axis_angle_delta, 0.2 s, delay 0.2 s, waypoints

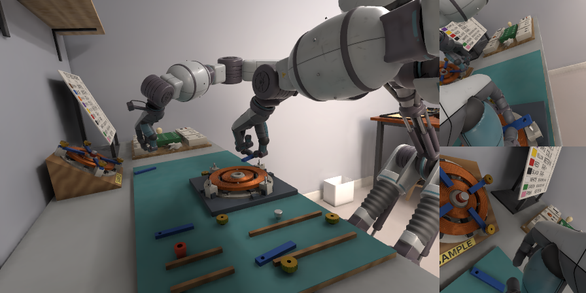R 900 -330 88, -1 0 -100, 33 -94 0, 11, tips 24 36 133, 26 80 135, 9 54 93. L 611 -27 87, -8 -4 -100, -42 91 0, 1, tips 24 -43 133, 27 -71 136, 9 -56 78. Base. Camera 923 626 313, -30 -92 -25, -94 33 -9

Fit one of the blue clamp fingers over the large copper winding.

right position: 0.0 0.0 0.0; rotation: -0.20 -0.30 0.93 0.4; gripper: 1.1; thumb: 0.0 -0.1 0.0; middle: -0.1 0.0 0.0
left position: 0.0 0.2 -1.7; rotation: 0.49 -0.70 0.51 3.9; gripper: 0.0; thumb: 0.2 -0.7 -0.2; index: 0.2 0.9 -0.5; middle: 0.0 0.0 0.0
base: 0.0 0.0 0.0
